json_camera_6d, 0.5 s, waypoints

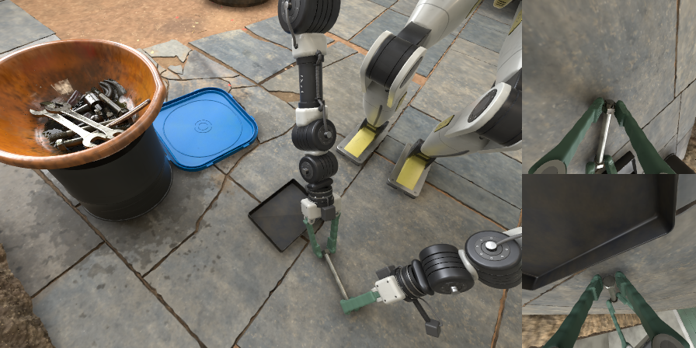R 181 214 745, 14 94 33, 94 -23 25, 25. L 231 334 668, -52 59 61, -79 -8 -60, 23. Camera 747, 8 -55 -83
{"right": {"position": [0.181, 0.214, 0.745], "rotation": [-0.312, -0.270, 0.911, 0.939, -0.230, 0.254], "gripper": 0.025}, "left": {"position": [0.231, 0.334, 0.668], "rotation": [0.307, 0.803, -0.510, -0.794, -0.080, -0.603], "gripper": 0.023}}

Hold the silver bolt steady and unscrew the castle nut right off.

{"right": {"position": [0.172, 0.225, 0.759], "rotation": [-0.325, -0.280, 0.903, 0.937, -0.223, 0.268], "gripper": 0.000}, "left": {"position": [0.256, 0.342, 0.699], "rotation": [0.299, 0.797, -0.525, -0.781, -0.112, -0.614], "gripper": 0.000}}
